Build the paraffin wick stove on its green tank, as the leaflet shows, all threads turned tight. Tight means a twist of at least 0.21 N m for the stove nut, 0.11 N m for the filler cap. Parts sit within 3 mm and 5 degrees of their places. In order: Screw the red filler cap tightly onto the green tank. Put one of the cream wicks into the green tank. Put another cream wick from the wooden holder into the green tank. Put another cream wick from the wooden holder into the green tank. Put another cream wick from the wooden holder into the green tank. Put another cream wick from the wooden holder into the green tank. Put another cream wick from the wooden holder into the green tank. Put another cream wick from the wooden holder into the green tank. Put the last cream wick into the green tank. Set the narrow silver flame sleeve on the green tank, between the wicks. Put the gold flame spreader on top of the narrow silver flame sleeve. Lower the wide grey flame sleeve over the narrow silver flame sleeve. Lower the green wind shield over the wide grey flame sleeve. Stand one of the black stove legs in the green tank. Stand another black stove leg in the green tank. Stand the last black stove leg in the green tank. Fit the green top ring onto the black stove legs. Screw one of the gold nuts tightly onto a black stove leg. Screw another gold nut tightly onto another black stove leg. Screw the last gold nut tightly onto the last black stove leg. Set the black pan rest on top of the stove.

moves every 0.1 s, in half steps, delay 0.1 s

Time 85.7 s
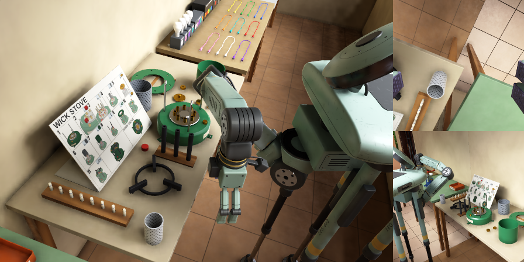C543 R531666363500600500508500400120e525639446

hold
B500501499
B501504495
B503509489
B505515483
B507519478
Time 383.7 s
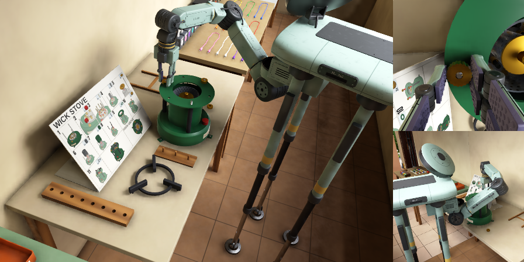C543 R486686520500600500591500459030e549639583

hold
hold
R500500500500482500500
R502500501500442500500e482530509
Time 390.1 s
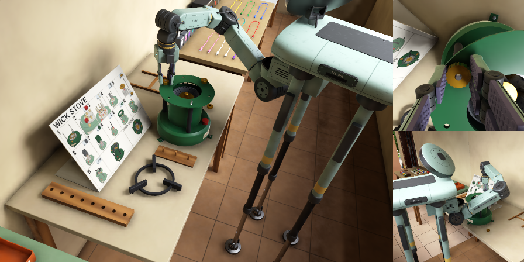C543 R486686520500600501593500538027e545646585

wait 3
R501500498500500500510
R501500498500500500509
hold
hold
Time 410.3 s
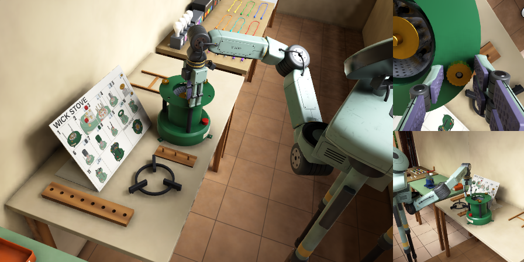C543 R513685489500600500552500415036e601642499

R500502500500402500500
R500502500500386500500
R500502500500382500500
R500500500500380500500e486540515
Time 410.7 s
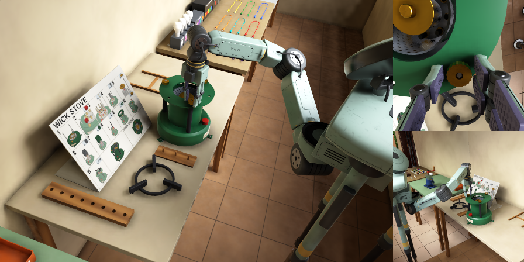C543 R513685489500600500590500457036e599648502

R500500500500380500500
R500500500500382500500e494512504
R500500500500382500500
R501498498500382500500e504492497
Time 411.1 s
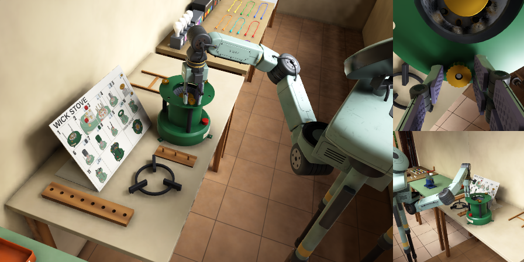C543 R513685489500600500592500539036e597654504

R501500498500380500500
R500500500502380501500e503494499
R500500500500380500500e500500500
R500500500501378498500e498500499
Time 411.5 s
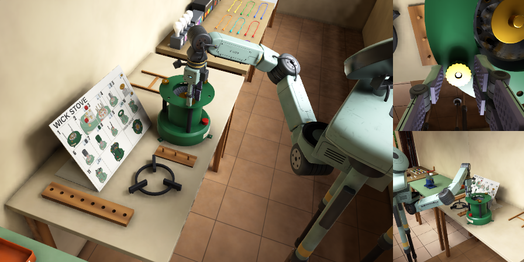C543 R513685489500600500534500594036e597654504

R500500500500382500500e500500500
R500500500500380500500e500500500
R502500501500382500500e504492497
R500500500500380500500
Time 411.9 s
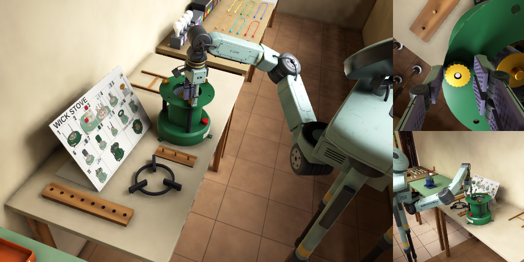C543 R513685489500600500452500588036e597654504

R500500500500382500500e500498500
R500500500501382498500e497502501
R500500500501378498500e501494498
R500500500500378500500e500500500
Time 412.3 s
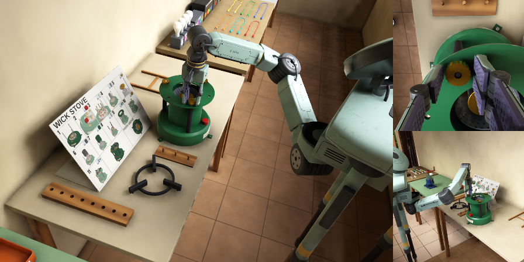C543 R513685489500600501403500524036e597654504

R499500502500380500500e499504502
R500500500500382500500e500500500
R500500500500382500500e498500499
R500500500501382498500e504492497
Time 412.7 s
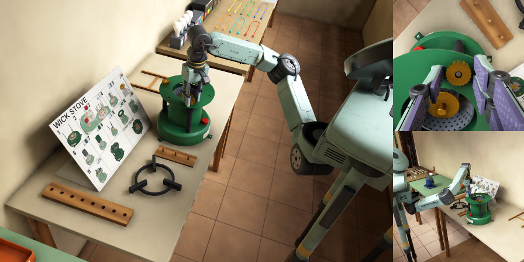C543 R513685489500600500419500442036e597654504

R500500500501390498500
R500500500500410500500
R500502500500438500464
R500500500500470500500
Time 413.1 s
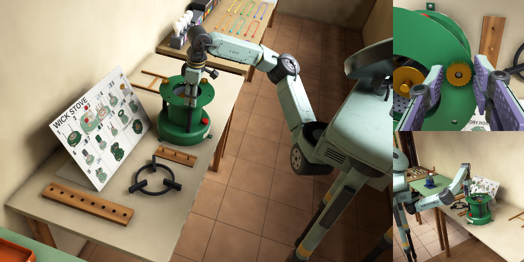C543 R513685489500600500480500402036e597655505

hold
R500500500500500500500
hold
hold
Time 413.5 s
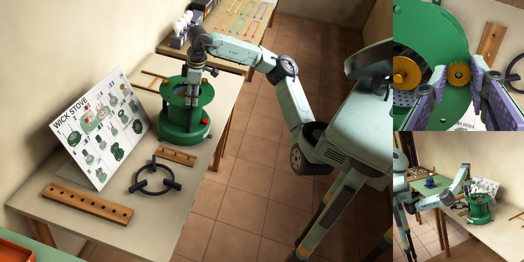C543 R513685489500600500494500400028e596656505

R500500500500518500500
R500500500500560500500
R500500500500598500500e514466489
R500500500500618500500
